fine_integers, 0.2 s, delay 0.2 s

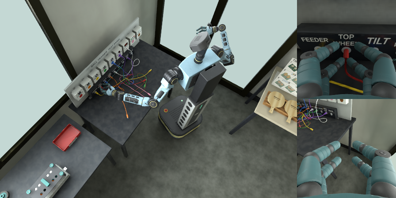R 402 -358 254, 58 70 -42, 77 -64 0, 22, tips 19 -19 131, 19 19 131, -19 19 131, -19 -19 131. L 468 676 64, 89 39 -26, 40 -92 0, 27, tips 19 22 131, 19 -21 131, -19 -10 132, -19 7 131. Base. Camera -544 887 1731, 37 -27 -89, -55 -84 3
40237,-35824,25418,-20986,-9836,-13465,2219,1856,-1924,13100,1857,1915,13115,-1857,1909,13113,-1857,-1927,13087,46785,67614,6399,-22614,-4704,-17402,2713,1857,2222,13073,1857,-2111,13076,-1857,-999,13171,-1857,742,13075,0,0,0

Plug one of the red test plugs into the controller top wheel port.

40481,-35699,25367,-21007,-9838,-13432,2214,1856,-1910,13095,1857,1862,13121,-1857,1899,13115,-1857,-1921,13092,46522,67405,6534,-22524,-4680,-17518,2847,1857,2237,13075,1857,-2235,13035,-1857,281,12687,-1857,-811,12392,25,13,-8
